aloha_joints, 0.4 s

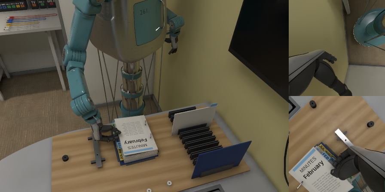R joints -18 14 33 95 44 -84 89, 264 -393 838, 46 72 -52, -25 -46 -85, 9, tips 15 35 124, 21 59 125, 4 58 126. L joints -46 22 -4 133 1 -103 24, 15 319 887, -80 14 -59, -60 -29 74, 96, tips 15 12 123, 21 -106 124, 4 -106 125. Torso joints 456. Base. Camera 729 -795 1592, -47 59 -66, 77 63 2
[-0.801, 0.385, -0.062, 2.326, 0.012, -1.802, 0.415, 1.00, 0.015, 0.012, 0.123, 0.021, -0.106, 0.124, 0.004, -0.106, 0.125, -0.317, 0.241, 0.578, 1.666, 0.767, -1.458, 1.546, 0.09, 0.015, 0.035, 0.124, 0.021, 0.059, 0.125, 0.004, 0.058, 0.126, 0.456, 0.000, 0.000, 0.000]

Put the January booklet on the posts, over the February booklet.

[-0.799, 0.385, -0.062, 2.326, 0.012, -1.803, 0.414, 1.00, 0.015, 0.012, 0.123, 0.021, -0.106, 0.124, 0.004, -0.106, 0.125, -0.314, 0.253, 0.420, 1.873, 0.559, -1.471, 1.577, 0.09, 0.015, 0.035, 0.124, 0.021, 0.058, 0.126, 0.004, 0.059, 0.125, 0.456, 0.000, 0.000, 0.000]
